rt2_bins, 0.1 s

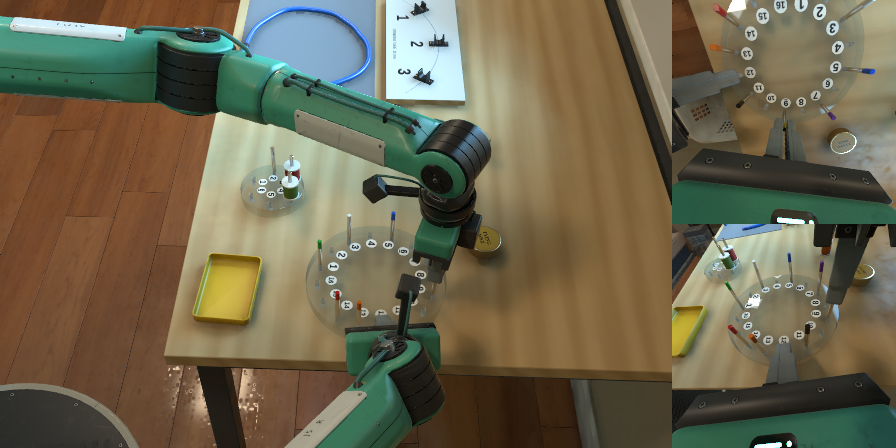R 690 -3 35, 2 79 -61, 100 -2 0, 0. L 769 54 70, 0 0 -100, 44 90 0, 5. Camera 575 -606 918, 6 67 -74, 100 -9 0

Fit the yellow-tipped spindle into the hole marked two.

0 128 128 128 128 128 128 255 128 128 134 128 128 128 255
